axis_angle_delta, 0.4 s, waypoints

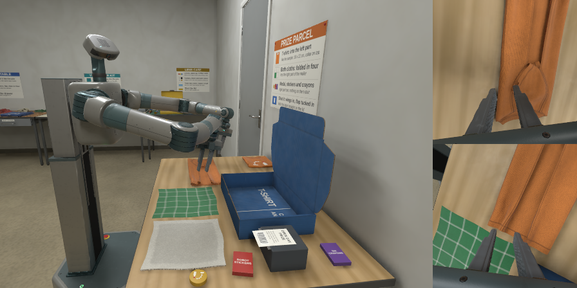R 555 -106 849, -22 -1 -97, 94 26 -22, 35. L 665 186 854, -26 -1 -97, -93 -26 25, 35. Base. Camera 463 -1284 1302, 13 96 -26, 99 -13 1

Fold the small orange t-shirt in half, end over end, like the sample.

right position: -2.3 -0.1 0.8; rotation: 0.13 -0.35 0.93 21.9
left position: 1.2 -7.1 0.8; rotation: 0.19 -0.30 0.94 21.3
